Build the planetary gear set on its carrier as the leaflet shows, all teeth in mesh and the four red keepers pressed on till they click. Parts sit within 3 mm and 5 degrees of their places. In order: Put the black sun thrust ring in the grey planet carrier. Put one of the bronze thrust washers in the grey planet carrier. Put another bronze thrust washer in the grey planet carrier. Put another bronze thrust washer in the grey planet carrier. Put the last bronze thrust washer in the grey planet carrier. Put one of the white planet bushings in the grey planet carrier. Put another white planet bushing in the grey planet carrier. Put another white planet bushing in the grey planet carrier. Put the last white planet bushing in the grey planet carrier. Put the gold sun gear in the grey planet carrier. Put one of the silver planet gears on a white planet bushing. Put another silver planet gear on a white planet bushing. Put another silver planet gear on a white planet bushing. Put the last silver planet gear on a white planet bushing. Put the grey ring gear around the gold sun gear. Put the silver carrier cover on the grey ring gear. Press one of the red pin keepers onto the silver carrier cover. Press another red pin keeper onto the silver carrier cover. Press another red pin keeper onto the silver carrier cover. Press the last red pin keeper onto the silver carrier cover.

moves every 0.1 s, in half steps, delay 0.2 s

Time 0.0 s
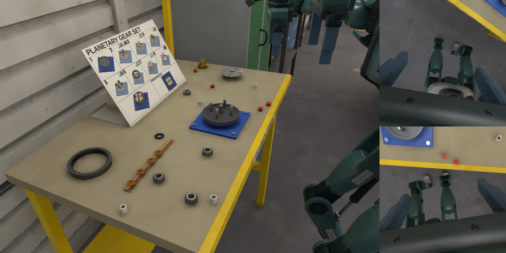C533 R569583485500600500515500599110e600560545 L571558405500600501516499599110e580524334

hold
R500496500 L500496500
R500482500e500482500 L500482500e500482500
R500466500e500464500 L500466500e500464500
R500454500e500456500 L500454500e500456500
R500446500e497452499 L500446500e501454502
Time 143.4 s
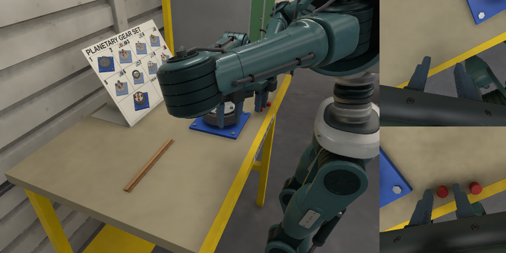C533 R565641488499600500566501576034e595573555 L526612422497600499594503535040e502549352

R500502500
R500500500502500499475
hold
R500500500
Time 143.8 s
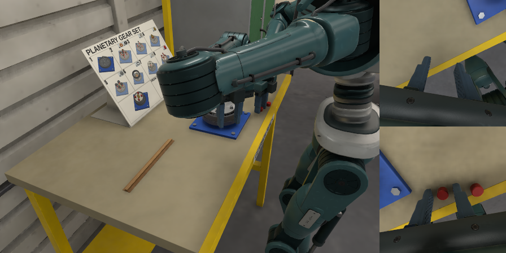C533 R565642488500600500566500576031e594573555 L526612422497600499594503535040e502549352

hold
hold
hold
R500498500
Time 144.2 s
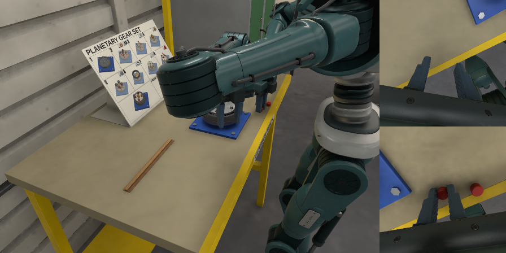C533 R565642488500600500565500576017e594573555 L526612422497600499594503535040e502549352

R500488500
R497474499
R487456495
R471444492
R452444488
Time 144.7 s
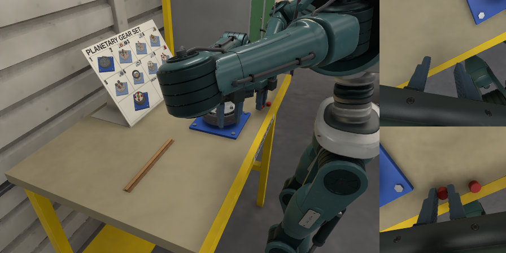C533 R564636487500600500566500576017e593571555 L526612422497600499593503535040e502549352

R434448483
R421454479
R411460477
R405462475498500501500
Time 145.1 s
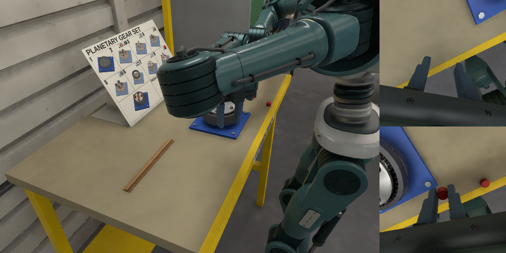C533 R551625484500600501566499576017e581566552 L526612422497600499593503535040e502549352

R405462475
R410466475
R418476478
R431496482
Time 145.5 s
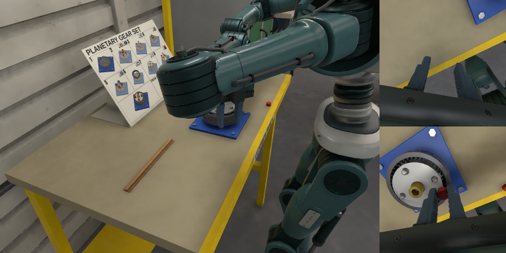C533 R530617479500600500566500576017e568562543 L526612422497600499593503535040e502549352

R446512486
R470526493
R488530497
R496522500
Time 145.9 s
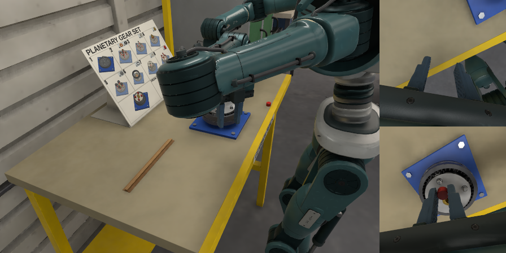C533 R518619475500600500566500576017e562562536 L526612422497600499594503535040e502549352

R498512501
hold
hold
hold
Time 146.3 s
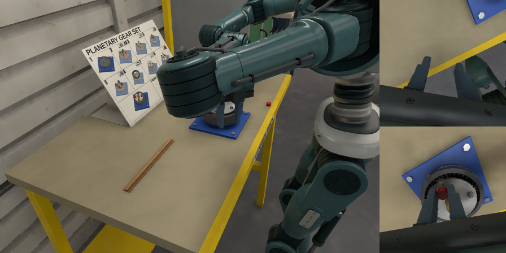C533 R518623475500600500565500576017e562563535 L526612422497600499594503535040e502549352

R500502500
R502506499
R502508499
R502508499
R500510500
R500512500
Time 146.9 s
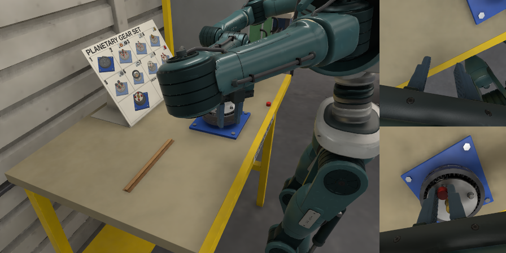C533 R518624475500600500566500576017e563564535 L526612422497600499593503535040e502549352

R500510500
R500512500
R500514500
R502512499
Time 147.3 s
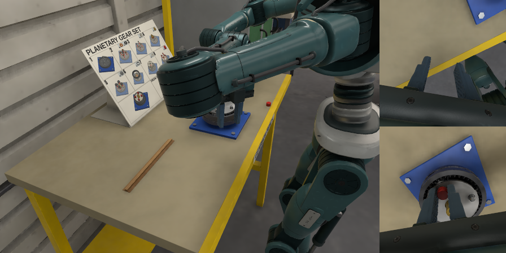C533 R518626475500600500566500575017e563565535 L526612422497600499593503535040e502549352

hold
R502510499
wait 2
R502504499
R502498499
hold
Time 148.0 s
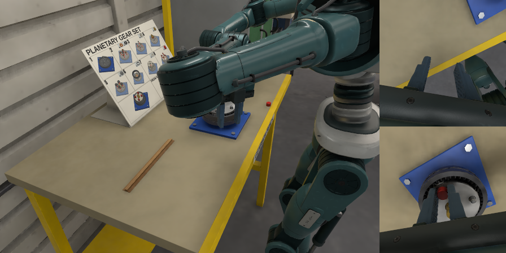C533 R518626475499600500566500575017e563565535 L526613422497600499593503535040e502549352

R502496499
hold
hold
R500500500500500500500
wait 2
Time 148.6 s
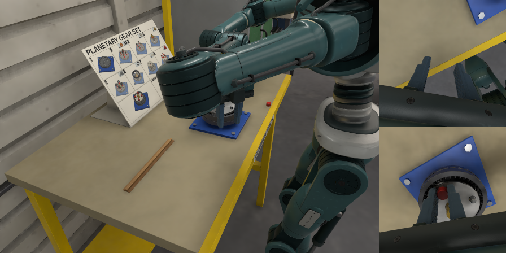C533 R518626475500600500566500575017e563565535 L526612422497600499594503535040e502549352

hold
R500500500500500500515
R500500500500500500507
hold
hold
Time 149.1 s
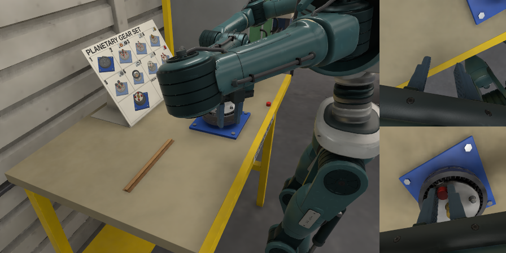C533 R518626475500600500566500575022e563565535 L526612422497600499593503535040e502549352

R500494500
R502482499
R503470505
R503462519
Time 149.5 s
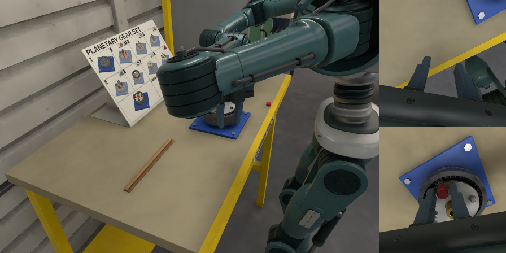C533 R518624475500600500566500575024e562564535 L526612422497600499594503535040e502549352

R504466536499500498510
R504480554
R508498572
R509514587
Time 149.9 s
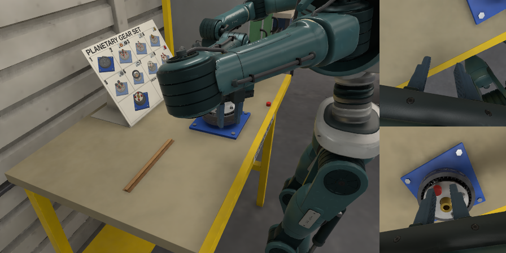C533 R519618483500600500566500575033e566561541 L526612422497600499594503535040e502549352

R510524598
R510528602
R510528602
R511528599
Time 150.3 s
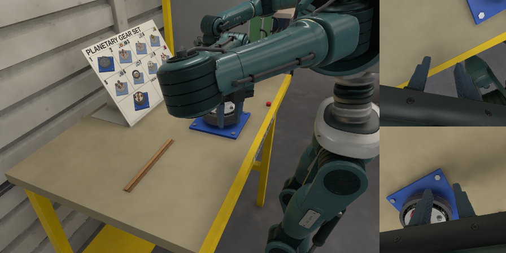C533 R521622503500600500566500575034e577560551 L526612422497600499594503535040e502549352

R510528598
R510528598
R510526593
R508524581
